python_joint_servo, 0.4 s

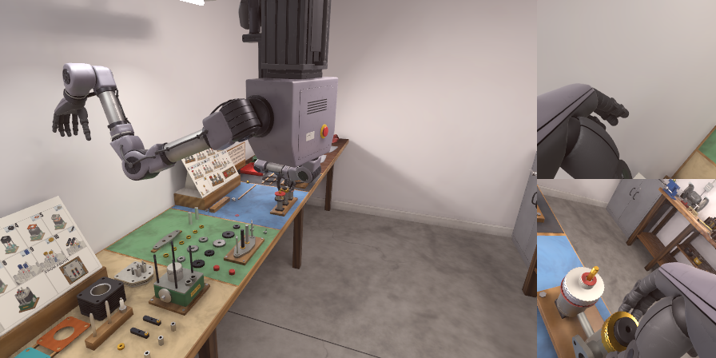R joints 9 18 78 -11 -111 126, 363 -500 927, 0 0 -100, -71 -71 0, 41, tips 14 17 125, 23 73 125, 5 73 125, -12 43 56, -28 40 51. L joints 56 27 95 27 -114 3, 592 425 1370, 0 0 -100, -100 0 0, 96, tips 15 12 123, 26 -105 124, 5 -106 125, -16 -106 122, -40 -102 103. Torso joints 789. Base. Camera -589 918 1618, 56 -75 -35, -80 -60 0
right.servo_j([0.160, 0.321, 1.360, -0.191, -1.940, 2.205])
right.gripper.move(0.041)
right.move_thumb(0.014, 0.017, 0.125)
right.move_index(0.023, 0.073, 0.125)
right.move_middle(0.005, 0.073, 0.125)
right.move_ring(-0.012, 0.043, 0.056)
right.move_little(-0.028, 0.040, 0.051)
left.servo_j([0.983, 0.463, 1.666, 0.480, -1.992, 0.047])
left.gripper.move(0.096)
left.move_thumb(0.015, 0.012, 0.123)
left.move_index(0.026, -0.105, 0.124)
left.move_middle(0.005, -0.106, 0.125)
left.move_ring(-0.016, -0.106, 0.122)
left.move_little(-0.040, -0.102, 0.103)
torso.move(0.789)
base.move(0.000, 0.000, 0.000)

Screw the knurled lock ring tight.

right.servo_j([0.146, 0.319, 1.376, -0.208, -1.917, 2.154])
right.gripper.move(0.044)
right.move_thumb(0.014, 0.016, 0.125)
right.move_index(0.023, 0.074, 0.125)
right.move_middle(0.005, 0.074, 0.125)
right.move_ring(-0.012, 0.042, 0.056)
right.move_little(-0.027, 0.039, 0.051)
